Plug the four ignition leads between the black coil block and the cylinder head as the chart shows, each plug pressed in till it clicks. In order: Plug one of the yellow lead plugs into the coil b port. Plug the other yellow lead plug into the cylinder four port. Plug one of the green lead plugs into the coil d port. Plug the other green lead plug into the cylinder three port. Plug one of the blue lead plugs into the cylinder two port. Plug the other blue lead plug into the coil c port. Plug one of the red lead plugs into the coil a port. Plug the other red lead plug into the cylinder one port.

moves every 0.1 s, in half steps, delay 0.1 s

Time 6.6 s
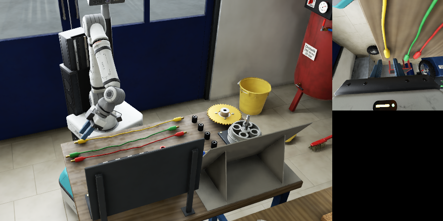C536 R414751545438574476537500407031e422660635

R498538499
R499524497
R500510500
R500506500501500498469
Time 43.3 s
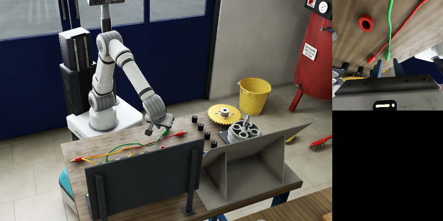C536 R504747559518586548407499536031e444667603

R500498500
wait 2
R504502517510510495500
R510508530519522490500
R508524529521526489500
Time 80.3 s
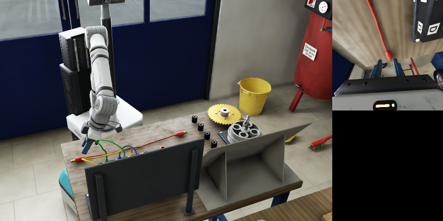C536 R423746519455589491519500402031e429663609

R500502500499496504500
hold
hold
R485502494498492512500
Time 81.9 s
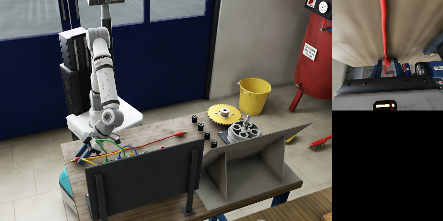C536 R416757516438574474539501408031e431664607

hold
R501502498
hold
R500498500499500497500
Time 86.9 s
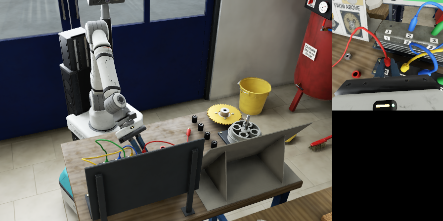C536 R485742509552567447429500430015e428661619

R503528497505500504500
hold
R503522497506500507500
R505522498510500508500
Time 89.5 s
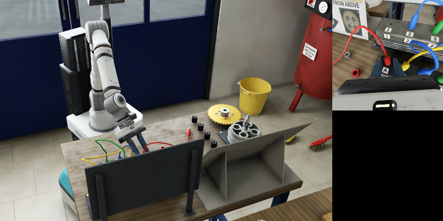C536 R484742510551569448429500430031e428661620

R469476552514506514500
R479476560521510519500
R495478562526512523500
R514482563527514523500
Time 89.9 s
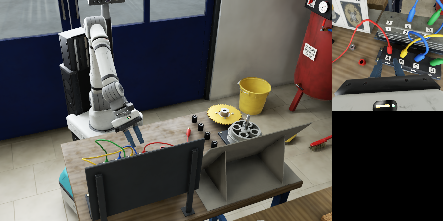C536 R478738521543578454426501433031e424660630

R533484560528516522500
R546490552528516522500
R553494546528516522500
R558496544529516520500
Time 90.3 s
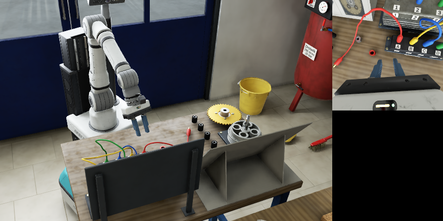C536 R484734534524591467419500441031e424660632

R561498543530518518500
R563500541530518516500
R565504538531518514500
R564506535530518511500
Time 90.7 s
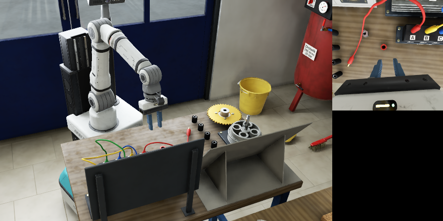C536 R497733543508599485412500453031e433661622

R564508533530520511500
R564512533530522511500
R565516531531522510500
R564518529529522507500
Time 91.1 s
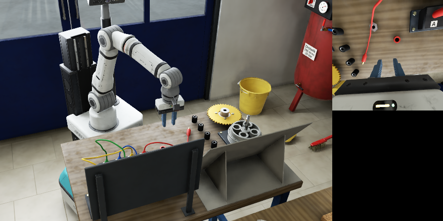C536 R510735550497600506406500467031e446665611

R563522526528522504500
R562528524528524504500
R559532520528524504500
R550536515529524503500
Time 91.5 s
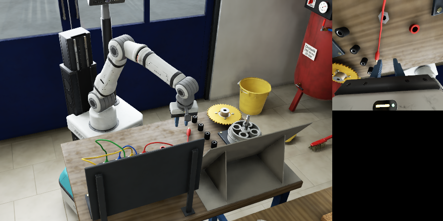C536 R524740556495596528401500484031e458672601

R537532510525524501500
R522522504522520500500
R512512502515514499500
R506506502507508498500
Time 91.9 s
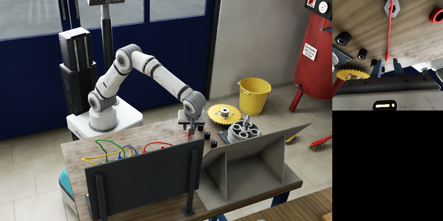C536 R532746558499590544400500499031e466679594

hold
hold
hold
R496504516513504501500
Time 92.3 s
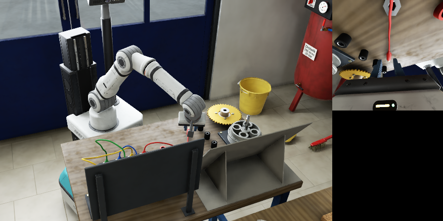C536 R533747558502587548400500504031e466679593

R494508532524510499500
R494524532529514496500
R494536526529514496500
R498540512518508498500
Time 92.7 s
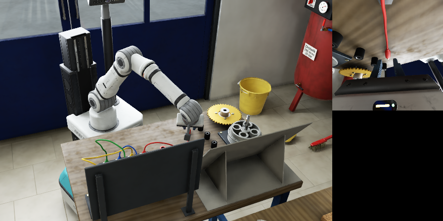C536 R533748562505581558400500509031e465679592

R499534504506502500500
R499522502
R500514500
hold
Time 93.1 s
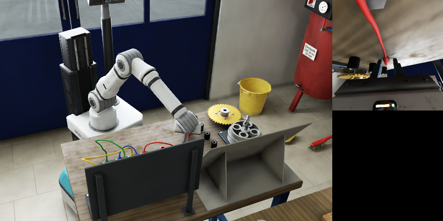C536 R532756565509574566401500514031e466681589

hold
R500504500500500500469
hold
hold
hold
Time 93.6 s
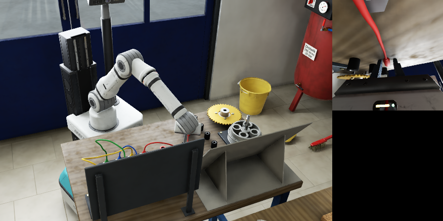C536 R532757565509574566401500514028e466682589

hold
hold
R502500501498500499500
R501482498494500500500
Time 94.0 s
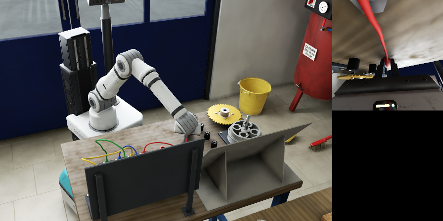C536 R532757565509574566401500514015e466682589

R498458493489502502500
R493436478477502504500
R488430463469502508500
R484436453465504508500
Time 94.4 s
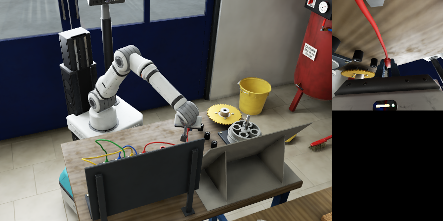C536 R531747562508582556401499515015e464679592

R482448446465504508500
R482456440465504508500
R482460435464502510500
R481462433464502510500
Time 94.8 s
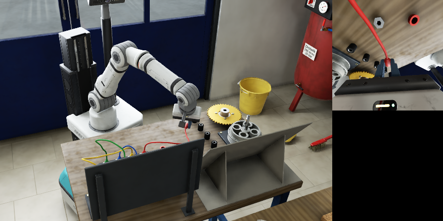C536 R528738551504593536402498518015e460675596

R480466430463504507500
R479468426463504507500
R480468424465504508500
R481472422465502508500
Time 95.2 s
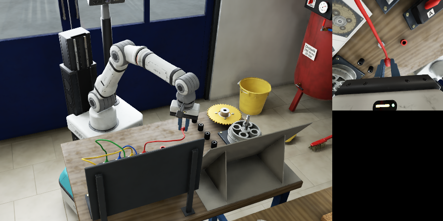C536 R523729534498600507402497521015e459675597

R478476423465502508500
R477476425463504507500
R477480425462504509500
R478484429462502509500
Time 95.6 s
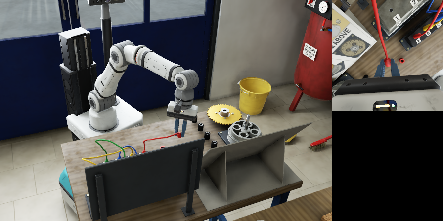C536 R518724517492598481403497525015e459675596

R476488433465502508500
R475492437465504508500
R472496438463504507500
R472502440463502507500
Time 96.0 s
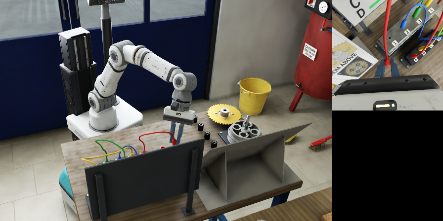C536 R514721505486591460404497527015e458674596

R470506439465502508500
R470514433465504508500
R471520431467504509500
R477520444476502506500
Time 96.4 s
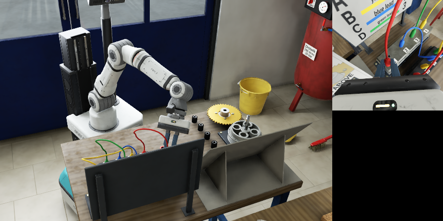C536 R506723489479574436405499530015e457674596

R486516465486500503500
R494508483493500502500
R498504495
hold
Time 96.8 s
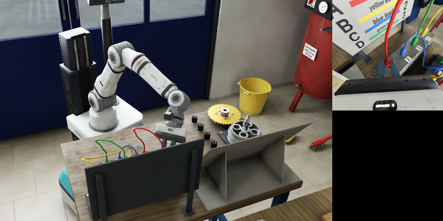C536 R504726482477567429405500531015e457675594

hold
hold
R497504503
R496506505
R497508503503500499500
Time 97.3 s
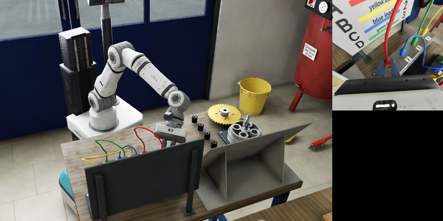C536 R503726482477567429405500531015e457675594

R499512502
R500516500
R500518500
R500520500
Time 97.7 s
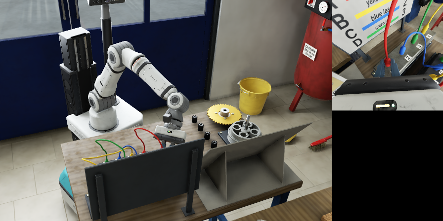C536 R503729483477568430405500531015e457675594

R500524500
R499526502
R499524502504500500500
R500528500
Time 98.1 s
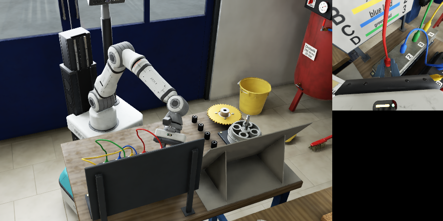C536 R503732482478567429405501531015e457675594

R500530500
R500522500507500498500
R500522500511500498500
R500522500514500497500
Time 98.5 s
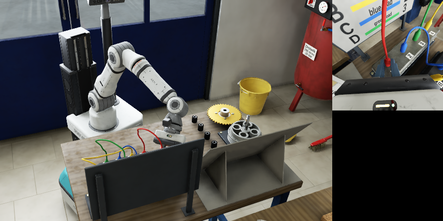C536 R503733482478567429405501530015e457675593

R499522497514500497500
R499522497516500498500
R499522497514500497500
R499514497506500500500
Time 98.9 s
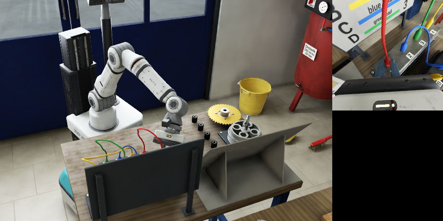C536 R503733482479571433405501530015e457676592

R500506500497500501500
R500502500497502503500
R500496500497500501500
hold
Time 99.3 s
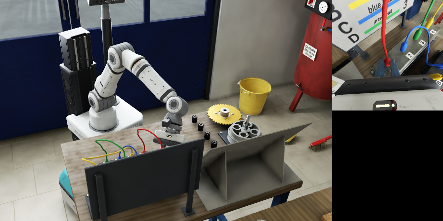C536 R503733482478570432405500531015e457676592

hold
hold
R500496500500500500516
hold
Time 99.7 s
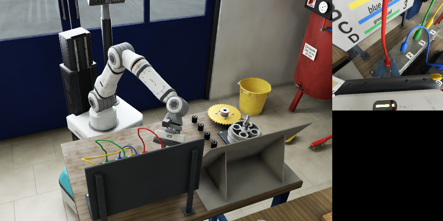C536 R503733482478570432405500530015e457675593

hold
hold
R499500502
R500494506
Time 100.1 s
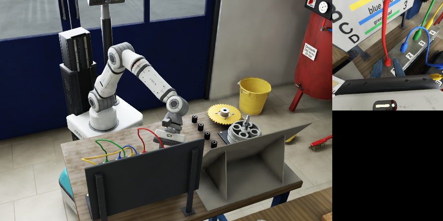C536 R503732482478570432405500530031e457675593

R503486514
R508470529
R513456544500500500540
R517442556500502500540
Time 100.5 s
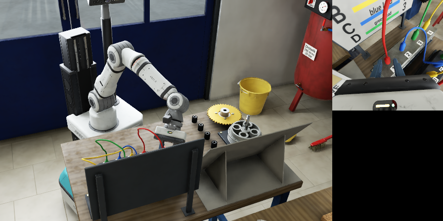C536 R504729486478570432405500530031e456674595

R521434564500502500540
R519436561500500500540
R517444556500500500540
R512460541500500500537
